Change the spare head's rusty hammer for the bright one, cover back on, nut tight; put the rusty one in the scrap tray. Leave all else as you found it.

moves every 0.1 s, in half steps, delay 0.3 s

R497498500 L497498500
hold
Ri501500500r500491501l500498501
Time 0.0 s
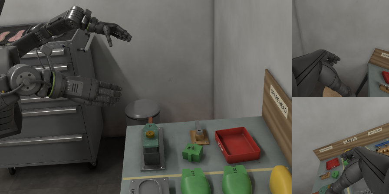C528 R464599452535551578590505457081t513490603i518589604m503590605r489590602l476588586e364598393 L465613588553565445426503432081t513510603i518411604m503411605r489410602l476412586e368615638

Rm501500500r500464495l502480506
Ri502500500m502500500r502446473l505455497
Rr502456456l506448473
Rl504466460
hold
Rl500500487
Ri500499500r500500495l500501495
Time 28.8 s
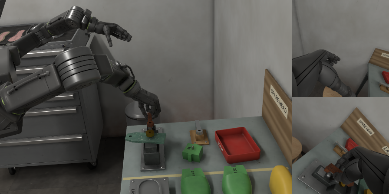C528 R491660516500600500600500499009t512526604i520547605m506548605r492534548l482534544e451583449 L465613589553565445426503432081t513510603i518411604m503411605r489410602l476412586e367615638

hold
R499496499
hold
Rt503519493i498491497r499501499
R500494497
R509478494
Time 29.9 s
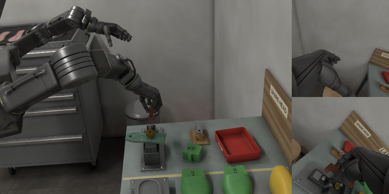C528 R493653515501600500600499500009t513526604i520548606m506548605r491536547l482535543e449581448 L465613589553565445426503432081t513510603i518411604m503411605r489410602l476412586e367615638

R626494457513490473500
R629500457514490472500e517550483
R629502457514492472500e520554489
R626502457513492470500
R613502461512492475500
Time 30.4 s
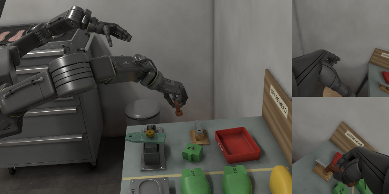C528 R518647509516598510598483505009t513526604i520548606m506548605r491536547l482535543e449584441 L465613588553565445426503432081t513510603i518411604m503411605r489410602l476412586e367615638

R592502468510492479500
R558500479507496485500
R528498489
Rt501518494i498490496m499490495
hold
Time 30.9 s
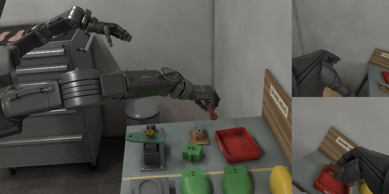C528 R543648501532593520594466509009t513526604i520548606m506548605r491536547l482535543e453594441 L465614588553565445426503432081t513510603i518411604m503411605r489410602l476412586e367615638

hold
hold
hold
hold
R496498501
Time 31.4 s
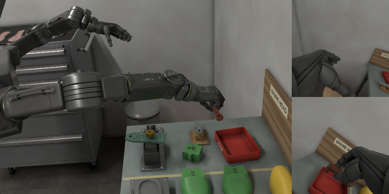C528 R545648500535592521593463508009t513526605i520547605m506547605r491536547l482535543e453596441 L465613588553565445426503432081t513510603i518411604m503411605r489410602l476412586e367615638

hold
R496498501
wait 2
R497496497
R496496493 B500500502
R496498487 B500501504
R495498480500502500500 B501501506
R496498473 B501502507
R497498466500504500500 B501502509
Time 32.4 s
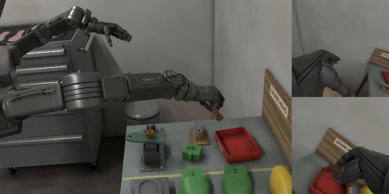C528 R545648501534592521593463508009t513526605i520547605m506547605r491536547l482535543e453595441 L465613589553565445427503432081t513510603i518411604m503411605r489410602l476412586e367615638

R496498459500506500500 B501502511
R493496453500506500500t501519493i499492497 B501502512
R493498445500508500500 B501503514
R493496439500508500500 B502503516
R492496435500508500500 B502504517
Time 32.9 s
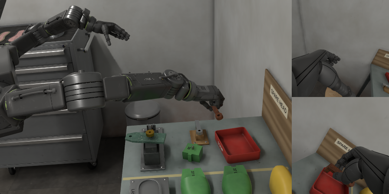C528 R545648502534592521593463509009t513526605i520547605m506547605r491536547l482535543e454596441 L463614593555565447429503430081t513510603i518411604m503411605r489410602l476412586e363615640

R492498429500508500500 B502504518
R492498424500510500500 B502504519
R491496419500510500500 B502504521
R492498415499512501500 B502504521
R491498414499512501500 B502504522
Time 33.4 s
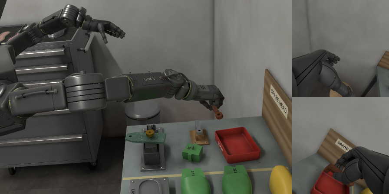C528 R545648503534592521593463510009t513526604i521547605m506547605r491536547l482535543e455596441 L458614602558565450433503426081t513510603i518411604m503411605r489410602l476412586e355615642

R491498411500512500500 B502505523
R491498408500512500500 B503505524
R491496405499512499500 B503505524
R492498404499512499500 B503505524
R491500402500512500500 B502505524
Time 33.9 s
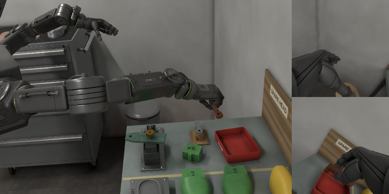C528 R545648503534592521593464510009t513526604i521547605m506547605r491536547l482535543e455598441 L450613613562565455439503421081t513510603i518411604m503411605r489410602l476412586e345615645

R491498405500512500500 B502505524
R491498405500512500500 B502505524
R491496405500512500500 B503505524
R491498408500512500500 B503505523
R492498409500512500500 B502504522
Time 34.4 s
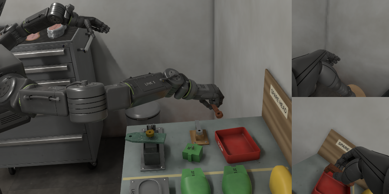C528 R545648504534592522592463510009t513526604i521547605m506547605r491536547l482535543e455603440 L440613625566565461447503415081t513510603i518411604m503411605r489410602l476412586e332615647

R491498414500510500500 B502504522
R492498415500510500500 B502504521
R492498421500510500500 B502504520
R494498425497510500500 B502504519
R493498431497510500500 B502504518
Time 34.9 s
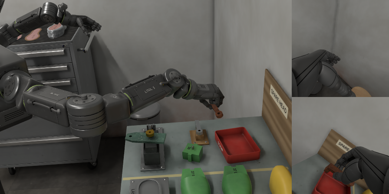C528 R545648504534591522592463510009t513526604i521547605m506547605r491536547l482535543e453613440 L430613635569565467454503411081t513510603i518411604m503411605r489410602l476412586e321615648

R495496435499508499500 B502504516
R493498439500508500500 B501503514
R493498445500508500500 B501502513
R495498452e480524486 B501502512
R496498459500506500500t502520493i498493497m498490495e486512489 B501502510
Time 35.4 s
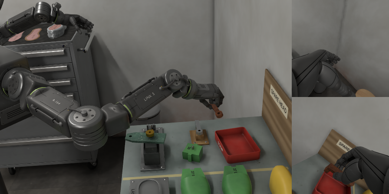C528 R545648505534592521592463511009t513526604i521547605m506547605r491536547l482535543e451624443 L421613643571565472461503408081t513510603i518411604m503411605r489410602l476412586e311615648

R496498467 B501502508
R496496473500504500500 B501501506
R496496479 B501501504
hold
R496498493
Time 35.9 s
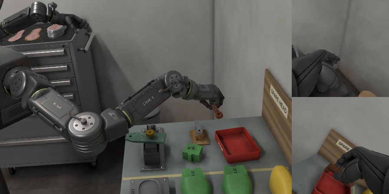C528 R545648504534592522593464510009t513526604i521547605m505547605r491536547l482535543e450630446 L415613647572565475465503407081t513510603i518411604m503411605r489410602l476412586e306615648

hold
hold
hold
hold
Re501510504
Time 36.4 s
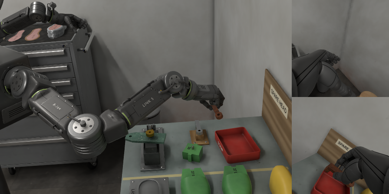C528 R545648503534592522593464510009t513526604i521547605m505548605r491536547l482535543e449631446 L414613648572565475465503406081t513510603i518411604m503411605r489410602l476412586e305615648

Re504522510
Re503536514
Re505542520
Re503550523
R499498499e504550527
R516504493501496499500e508530523
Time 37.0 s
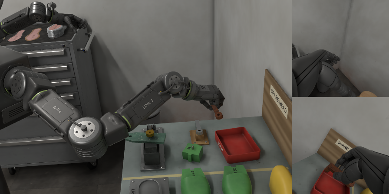C528 R545648503534592521593464510009t513526604i521547605m505548605r491536547l482535543e450634447 L414613648572565475465503406081t513510603i518411604m503411605r489410602l476412586e305615648

R534514486503490500500
R560530475503484500500
R575544468504480499500
R579562464504480499500
R571576467506480497500e536498546
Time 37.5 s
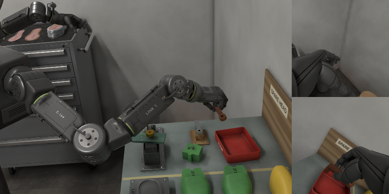C528 R549650502533592523592464513009t513526604i521547605m505547605r491536547l482535543e451642452 L414613648572565475465503406081t513510603i518411604m503411605r489410602l476412586e305615648

R550588476506484497500e528530554
R528594492503488497500
R511584500
R501564501
R497542500
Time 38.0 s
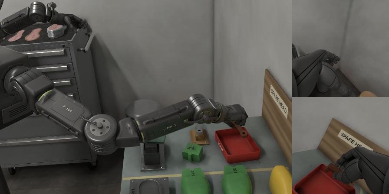C528 R563665496528591531590463525009t513526604i521548605m505548605r491536547l482535543e457639458 L415613648572565475465503406081t513510603i518411604m503411605r489410602l476412586e305615648

R497528500
hold
hold
hold
hold
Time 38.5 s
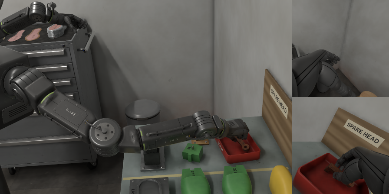C528 R564677496529590532589463527009t513526604i521548605m505548605r491536547l482535543e458646464 L414613648572565475465503406081t513510603i518411604m503411605r489410602l476412586e305615648

Rt500510497i499496499m500495498
Rt499500500i500499500m500499500
R497494500t500499500i500501500m500501500
R496490499t500498500i500502500m500502500
R496474499t500499500i500503500
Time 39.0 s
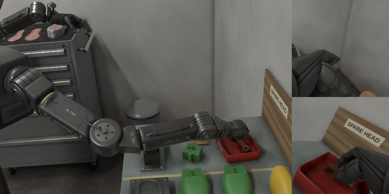C528 R564678496529590532589463527010t513526604i521548606m505548606r491536547l482535543e458646464 L414613648572565475465503406081t513510603i518411604m503411605r489410602l476412586e305615648

R497454500t500498500i500503500m500503500
R496426501499502501500t500495500i500508500m500508500r500500502l500498502
R493402504496506507500t500497500i499507500r500499503l500499502
R481390515490512513500t500499500r500498506l501498505
R466390528487518518500r500499503l500500503
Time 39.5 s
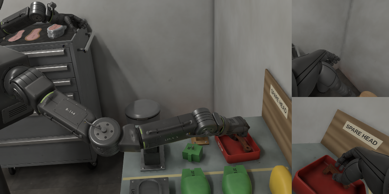C528 R564673496528591531589463527016t513523605i521551606m505551606r491536547l482535543e458645463 L414613648572565475465503406081t513510603i518411604m503411605r489410602l476412586e305615648

R442416546484522521500l500500502
R420450562483522522500r500500502l500500501
R407488571483522522500l500500501
R403518576481522524500
R406544573481522524500r500500502l500500501
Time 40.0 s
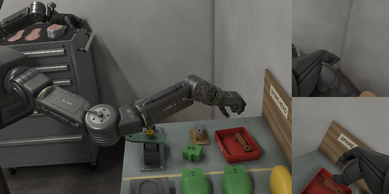C528 R558653501521595521595475519025t513521605i520558606m505558606r491534552l481534547e459631458 L414613648572565475465503406081t513510603i518411604m503411605r489410602l476412586e305615648

R413558569483522522500l501500501
R426574559484520521500e517544537
R440582548487516518500r500500501l501500501e517538537
R462578529491510514500e510526524
R480566514e504518513
